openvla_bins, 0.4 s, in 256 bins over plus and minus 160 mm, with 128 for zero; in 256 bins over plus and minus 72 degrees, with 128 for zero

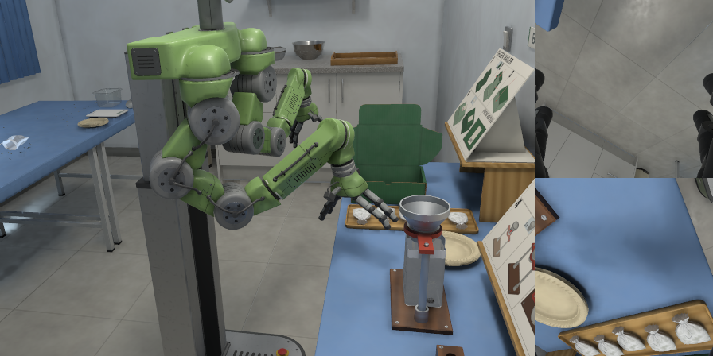R 239 118 1318, 29 89 36, -71 -5 70, 126, tips 19 -101 127, 18 103 129, -18 103 128, -18 -102 129. L 168 -167 1965, 21 75 62, -91 39 -17, 126, tips 18 74 147, 18 -74 147, -18 -74 147, -18 74 147. Base. Camera 706, -5 -93 -37

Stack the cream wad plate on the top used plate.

done
